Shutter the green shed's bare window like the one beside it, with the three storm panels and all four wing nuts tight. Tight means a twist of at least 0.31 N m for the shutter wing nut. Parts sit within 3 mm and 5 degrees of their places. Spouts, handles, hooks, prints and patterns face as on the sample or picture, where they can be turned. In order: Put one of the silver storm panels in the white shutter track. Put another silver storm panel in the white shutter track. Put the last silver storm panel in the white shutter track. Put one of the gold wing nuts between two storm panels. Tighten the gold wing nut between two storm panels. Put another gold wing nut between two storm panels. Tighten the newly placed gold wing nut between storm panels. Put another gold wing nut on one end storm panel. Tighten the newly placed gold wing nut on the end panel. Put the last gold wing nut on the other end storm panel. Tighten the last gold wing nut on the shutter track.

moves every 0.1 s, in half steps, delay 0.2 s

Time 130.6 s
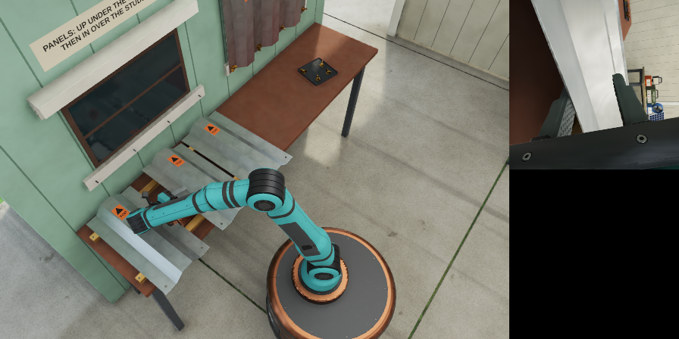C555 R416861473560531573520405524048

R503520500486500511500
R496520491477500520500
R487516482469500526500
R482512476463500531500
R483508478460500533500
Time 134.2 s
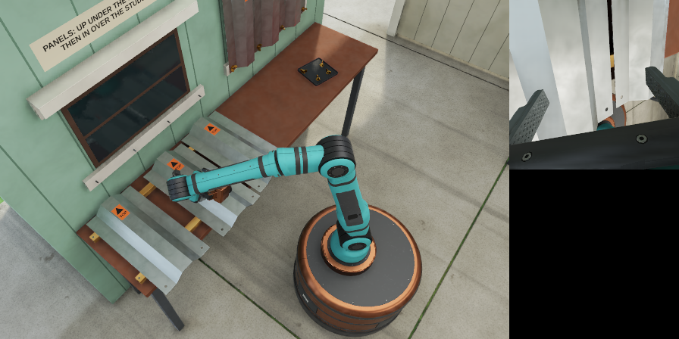C555 R444848474530577557536436568110

B469432539
B468430540
B467429540
B467429540
B467429541
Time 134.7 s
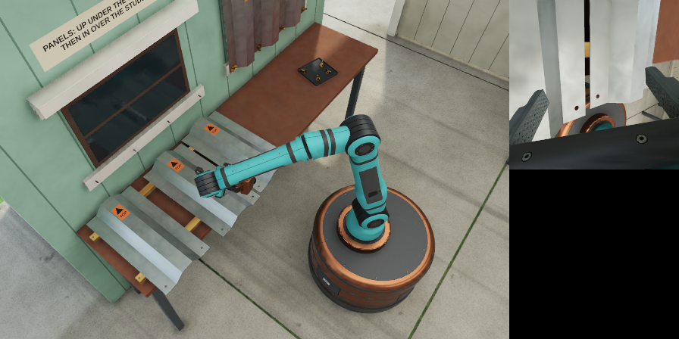C555 R465848481522577560526436572110

B467428541
B467428541
B467429540
B468430540
B469431539
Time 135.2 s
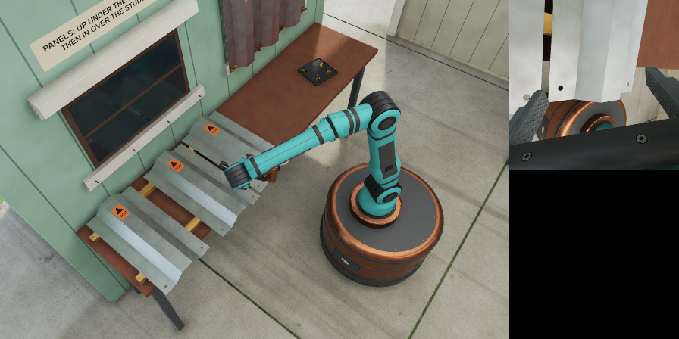C555 R486848492513577563516436575110

B469433539
B470435537
B470437536
B472439534
B473442533
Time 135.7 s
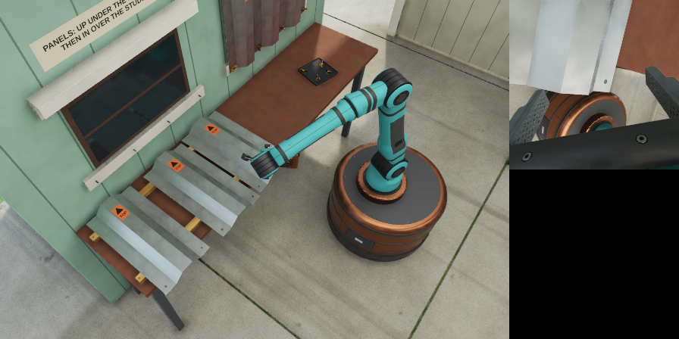C555 R504848504504577564505436577110

B475446531
B476450529
B478453527
B479456525
B481461523
